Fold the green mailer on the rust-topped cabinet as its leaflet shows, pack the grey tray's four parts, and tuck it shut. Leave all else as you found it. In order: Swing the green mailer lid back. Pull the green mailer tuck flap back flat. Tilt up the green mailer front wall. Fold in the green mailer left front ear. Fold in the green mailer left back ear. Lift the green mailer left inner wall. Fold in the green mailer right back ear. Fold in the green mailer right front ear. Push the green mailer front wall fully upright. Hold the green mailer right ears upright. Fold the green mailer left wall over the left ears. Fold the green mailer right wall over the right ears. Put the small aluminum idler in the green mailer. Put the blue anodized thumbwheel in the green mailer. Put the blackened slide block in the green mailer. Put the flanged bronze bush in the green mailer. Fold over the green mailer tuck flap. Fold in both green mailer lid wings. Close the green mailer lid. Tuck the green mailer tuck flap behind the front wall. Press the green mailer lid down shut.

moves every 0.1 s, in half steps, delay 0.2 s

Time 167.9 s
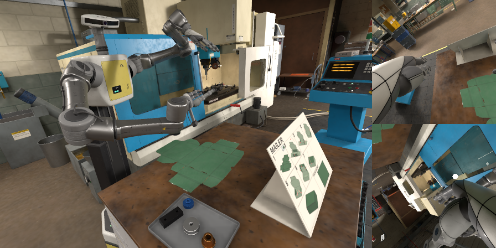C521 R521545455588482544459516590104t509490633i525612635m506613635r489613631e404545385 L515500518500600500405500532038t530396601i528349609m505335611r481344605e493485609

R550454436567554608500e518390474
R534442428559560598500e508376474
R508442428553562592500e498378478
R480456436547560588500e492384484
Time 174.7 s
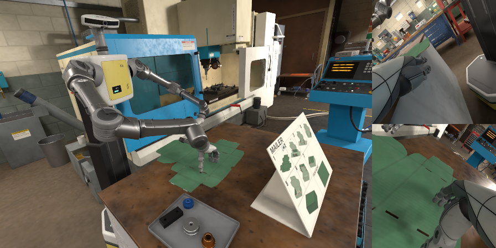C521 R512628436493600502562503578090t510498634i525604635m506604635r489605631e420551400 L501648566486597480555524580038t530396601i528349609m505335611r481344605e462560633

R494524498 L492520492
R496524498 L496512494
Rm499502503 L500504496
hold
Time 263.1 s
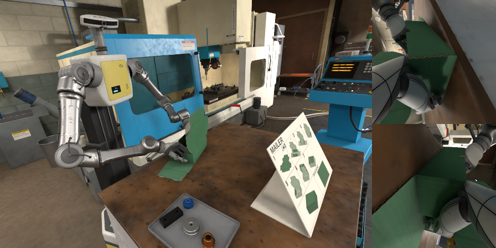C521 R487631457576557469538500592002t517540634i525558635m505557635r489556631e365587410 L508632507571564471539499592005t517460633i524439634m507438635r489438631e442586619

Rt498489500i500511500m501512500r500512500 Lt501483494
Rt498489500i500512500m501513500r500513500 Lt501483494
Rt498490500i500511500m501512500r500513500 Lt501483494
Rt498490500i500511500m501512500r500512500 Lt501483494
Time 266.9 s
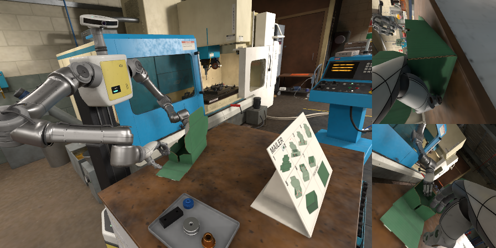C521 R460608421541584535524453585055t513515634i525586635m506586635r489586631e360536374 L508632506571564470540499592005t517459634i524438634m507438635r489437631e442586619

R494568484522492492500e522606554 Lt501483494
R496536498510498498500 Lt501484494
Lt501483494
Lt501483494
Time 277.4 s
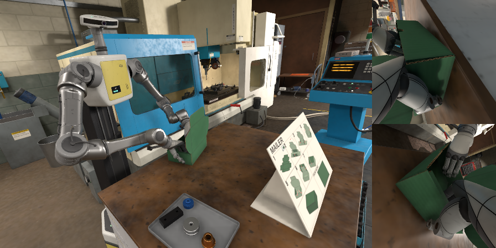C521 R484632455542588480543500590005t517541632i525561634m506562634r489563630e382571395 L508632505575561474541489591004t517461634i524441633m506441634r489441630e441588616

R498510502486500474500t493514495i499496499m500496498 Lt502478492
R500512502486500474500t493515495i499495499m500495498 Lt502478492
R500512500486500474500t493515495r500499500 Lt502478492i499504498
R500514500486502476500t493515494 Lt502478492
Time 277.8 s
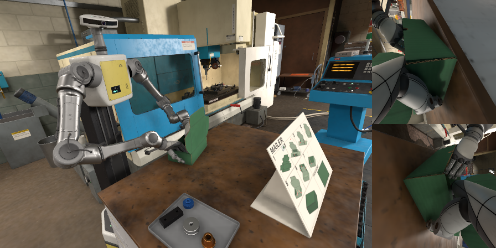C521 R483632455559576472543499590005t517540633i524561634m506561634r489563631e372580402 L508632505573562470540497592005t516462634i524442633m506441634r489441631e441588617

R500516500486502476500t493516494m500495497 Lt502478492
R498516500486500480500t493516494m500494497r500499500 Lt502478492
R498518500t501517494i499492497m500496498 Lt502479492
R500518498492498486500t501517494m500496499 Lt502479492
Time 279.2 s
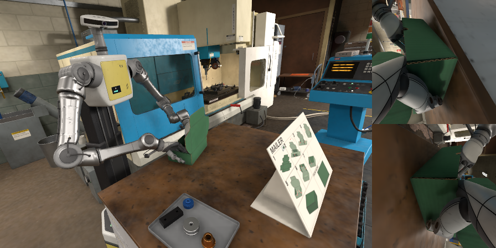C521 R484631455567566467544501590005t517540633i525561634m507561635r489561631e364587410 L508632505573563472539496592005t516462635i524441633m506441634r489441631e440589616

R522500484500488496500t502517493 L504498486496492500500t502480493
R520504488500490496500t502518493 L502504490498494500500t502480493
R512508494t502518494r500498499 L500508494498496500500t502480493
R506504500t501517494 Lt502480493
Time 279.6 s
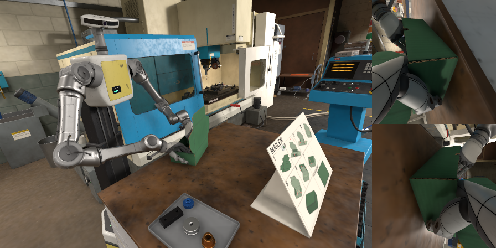C521 R488631452570565470539500592005t517539633i524560634m507561635r489561631e369582404 L509631504574562476534496594005t517462634i524441633m506440634r489441631e437592612

R502502502498498498500t501517494 Lt502480492
Rt501518494r500499500 Lt502480493
Rt501518494 Lt502480493
Rt501510497i500496499m500498499 L496504498498500498500t501489497i500503499m500502499
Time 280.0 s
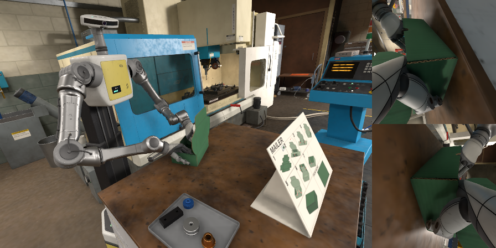C521 R490632451570566473536500593005t517539633i524560634m507561635r489561631e372580402 L510632503575563478531497595005t517462634i524441633m506441634r489441631e436593610

Rt500501500i500499500m500499500r500500499 Lt500499500i500501500m500501500r500501500
Rt500499500i500501500m500501500 Lt500500499i500499500m500499500r500499500
Rr500501500 L498504498t500500499
Rt500500499i500501500m500502500r500502500 Li500498500m500498500r500498500
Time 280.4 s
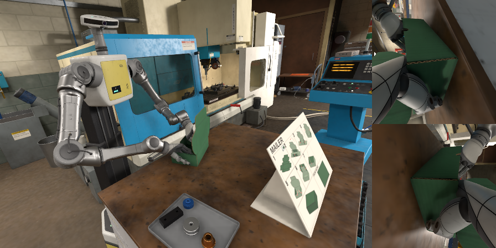C521 R490631451570566473536500593006t517539634i524561634m507561635r489561631e372580402 L510632503575563478531497595006t516463635i524441633m506441634r489441631e436593610

Rt500500499i500502500m500502500 Lt500499500i500497500m500498500r500498500
Rt500497499i500505500m500505500r500505500 Lt500502500i500494501m500495500r500495500
Rt499492500i500510501m500509500r500510501 Lt499507500i501487502m500490501r500490500
Rt498491500i500509501m500509500r500510501 Lt499508499i501483502m500490501r500489500
Rt499494501i501506501 Lt499508500i501483502m500493501
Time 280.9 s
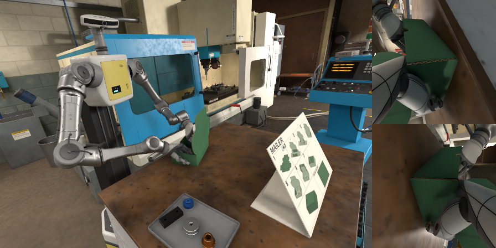C521 R490631451571565473535500594012t516536633i524564634m507564635r489564630e372580402 L510632502574563478531497595012t516466634i524438633m506437634r489437631e436593610

L498504502500500498500t499504500i501485502
Lt500499500i502488501
Ri500501500m500501501 Li502490501m500499500
Li503491501
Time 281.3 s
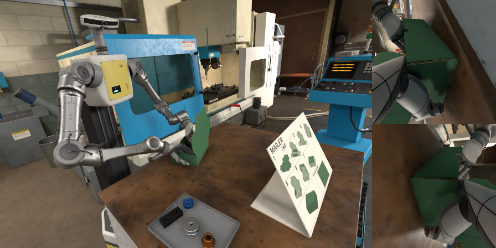C521 R490631451571565473535500594029t515527634i525573635m507573635r489574631e372580402 L510632502575562478531497595033t514475634i524424635m506427635r489427631e436593610

Li503493502
L498506500
R500500500 L500502500500502500500i503494502
R500490498498500494500 L504494504498506500500i503494501r500499501
R496472500498500498500 L502476506498508504500
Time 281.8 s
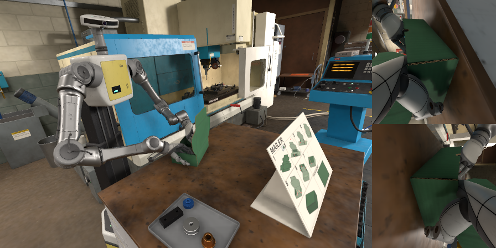C521 R490631451571565473535500594030t515527634i525573635m507574636r489574631e372580402 L510632502575562477531497595032t515473634i524422635m506426635r489426631e435593610

R488446506504502510500 L494450510502508514500i501497500
R478426506508502522500 L484426514506506524500i499505500
R468418500512500530500 L478416522512502532500i498508499e572442530
R460422484514500534500e535392422 L482418538514500536500i498508499
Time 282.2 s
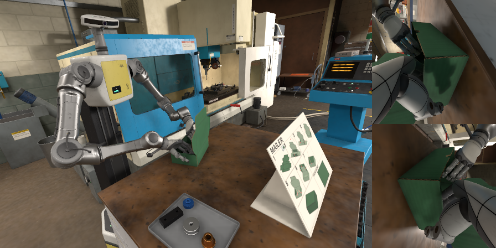C521 R490626451570566473536500593030t515527634i525573635m507574636r489574631e372578399 L510627503571565474535499594035t515473634i527416636m506426635r489425632e442588614

R452432460514500538500e521374420 L492426562514500538500i499505499
R446438442514500538500 L501436580516500538500
R444440434516500538500 L505438588516500538500i500501500
R454452446514500532500 L506450574512500532500
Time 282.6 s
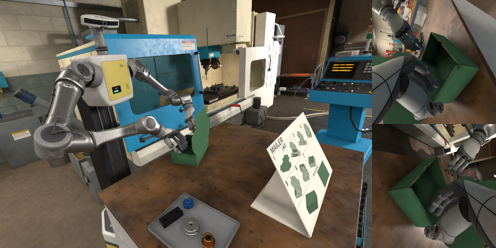C521 R480609446550584480536500593030t515527634i525574635m507574636r489574631e378557384 L506610513551584481536500593030t515473634i525426635m506426635r489425632e455575623

R474472470 L502470540506502518500
hold
L500498502502500502500
R498500500500500502500
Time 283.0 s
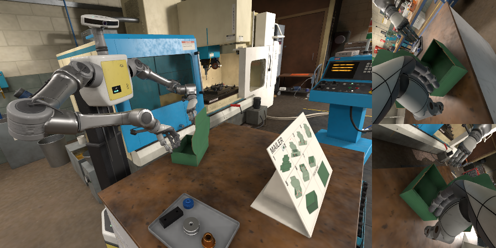C521 R472602438536592486536500593030t515527634i525574635m507574636r489574631e377532373 L506602525536592486536500593030t515473634i525426635m506426635r489425632e464557634

hold
hold
hold
hold
R496498500 L496498500
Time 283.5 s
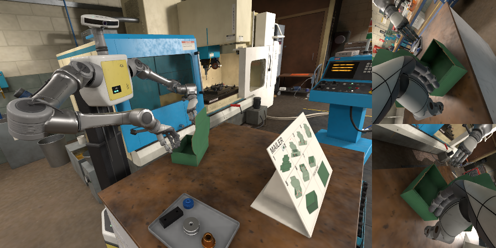C521 R472602438535593487536500593030t515527634i525574635m507574636r489574631e377532373 L506602525535593487536499593030t515473634i525426635m506426635r489425632e464557634

hold
L496498502
hold
hold
hold
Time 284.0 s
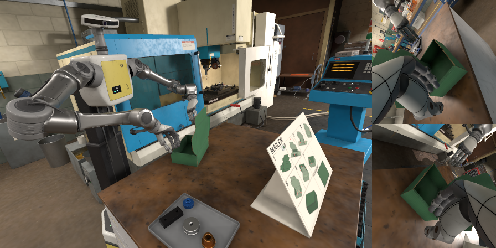C521 R472602437535593487536500593030t515527634i525574635m507574636r489574631e377532373 L506602525535593487536499593030t515473634i525426635m506426635r489425632e464557634

Rt499497501i500505501m500502500
Rt498487502i501516503m500511501r499490495
Rt496474501i501529502m500524502r499475477
Rt495470498i500529498m500530500r500471455
Rt496477497i500520496m500526498r501484452
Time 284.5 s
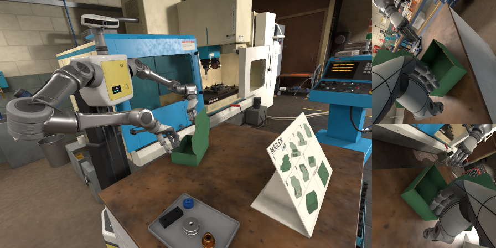C521 R472602437535593487536500593049t513518636i526586638m507581637r488566627e377532373 L506602525535593487536499593030t515473634i525426635m506426635r489425632e464557634

Rr501497469
Rr501500489
Rr500500495
R500500500500502500500t500502500i500502499m500499500
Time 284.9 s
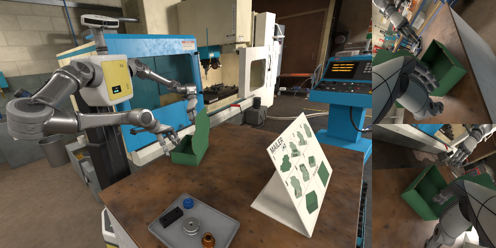C521 R472602437535593487536500593103t509491633i526608636m507612635r489544575e377532373 L506602525535593487536499593030t515473634i525426635m506426635r489425632e464557634

R506512490502514502500t501506500i500499499m500495500
R516524474504526506500t501509500i500496499m500491500
R522522450506528506500t502510500i500495499m500490500
R524512426504524504500t501506500i500495498m500495500
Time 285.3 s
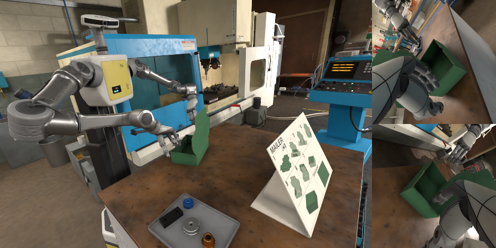C521 R473604436533593485542500591096t510495634i525605637m507609635r489544571e377533374 L506602525535593487536499593030t515473634i525426635m506426635r489425632e464557634

R527502410502518502500t501505500i500499499m500495500
R527498404502516502500i500497500m500495500
R527498400502516502500t500505500i500498500m500498500
R527498400502516502500t500509501i500495501m500497500r500500498
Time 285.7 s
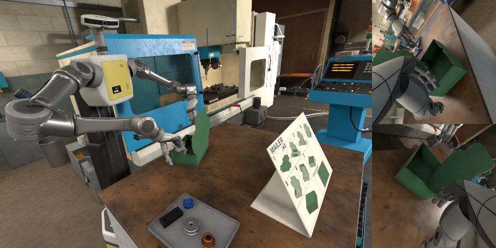C521 R479606420527595484556498583080t511504633i525601635m507600635r489544571e376532373 L506602525535593487536499593030t515473634i525426635m506426635r489425632e464557634

R525498398502514502500t500499500i500498500m500499500r501500500
R521498398502514502500r500500501
R519498398502514502500
R517498398502514502500
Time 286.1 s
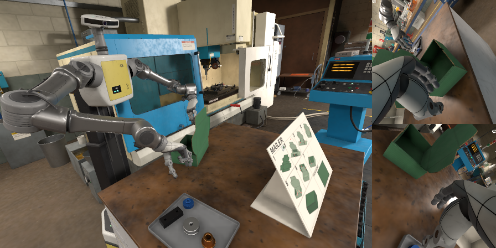C521 R484607398523596483565498576072t512508634i525596636m507597635r489543570e377526372 L506602525535593487536499593030t515473634i525426635m506426635r489425632e464557634

R519498398502516502500
R517502400500516504500
R519500398500514504500
R519504404500512502500
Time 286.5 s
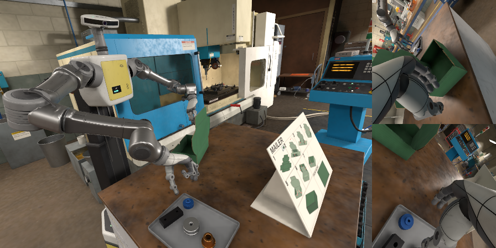C521 R488607376520597483572497569076t511505634i525597635m507597635r489544571e380524372 L506602525535593487536499593030t515473634i525426635m506426635r489425632e464557634

R512534432500510502500
R504564470
R498554494e526530514
R496522502e512510506
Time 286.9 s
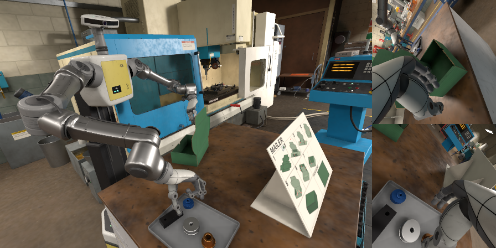C521 R491613359517597483578498563076t511505634i525597635m507597635r489544571e387530375 L506602525535593487536499593030t515473634i525426635m506426635r489425632e464557634

hold
R498498504
hold
R500500502
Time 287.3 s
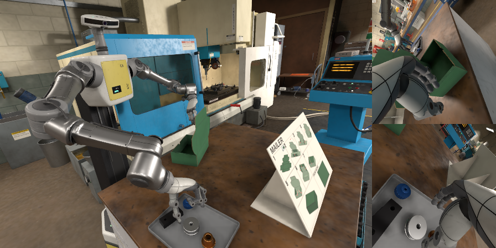C521 R491618359516597483578498563076t511505634i525597635m507597635r489544572e389533376 L506602525535593487536499593030t515473634i525426635m506426635r489425632e464557634

R496514496
R492534490500502498500
R492548492
R496550498500500500500
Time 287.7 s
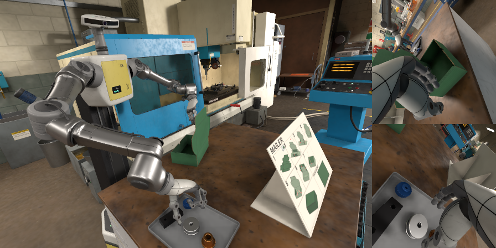C521 R491619358516597482578498563076t511505634i525597635m507597635r489544572e390534376 L506602525535593487536499593030t515473634i525426635m506426635r489425632e464557634

R498542500
R498534502
R498520504
hold
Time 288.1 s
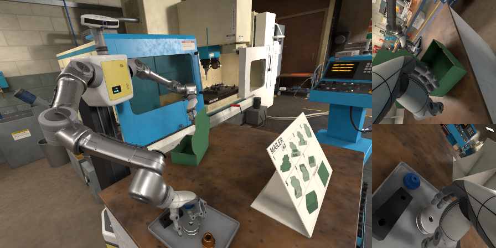C521 R491629357517597483578498563076t511505634i525597635m507597635r489544572e393542380 L506602525535593487536499593030t515473634i525426635m506426635r489425632e464557634

hold
Ri501500500
hold
hold
R500496502
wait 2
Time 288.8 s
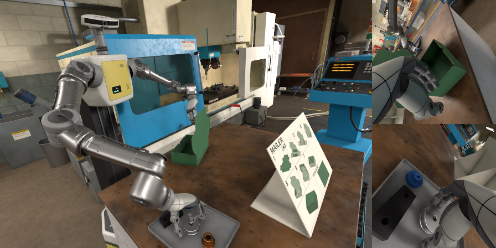C521 R491632357517597483578498563076t511505634i526597635m507597635r489544572e394544381 L506602525535593487536499593030t515473634i525426635m506426635r489425632e464557634

hold
Rt501505500i500497500m500497500
Rt501506500i500495500m500495500
Rt501506500i500495500m500495500
Rt501505500i500495500m500495500
Rt501505500i500495500m500495500
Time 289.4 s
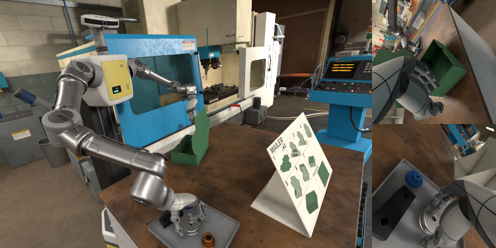C521 R491632357517597483578498563069t512509634i526594635m507594635r489544572e394544381 L506602525535593487536499593030t515473634i525426635m506426635r489425632e464557634

Rt501504500i500495500m500495500
Rt501504501i500495500m500495500
Rt501504501i500495500m500495500
Rt501504500i500495500m500495500
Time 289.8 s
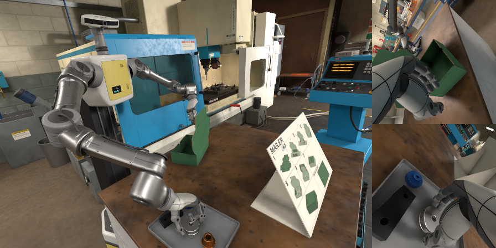C521 R491632357517597483578498563056t513515634i526587635m507587635r489544572e394544381 L506602525535593487536499593030t515473634i525426635m506426635r489425632e464557634

Rt501504500i500495500m500499500
Rt500499500i500495500
Ri500495500
Rt500505499i499498499m500497499
R498498502t502518497i499494499m500492498r500500497
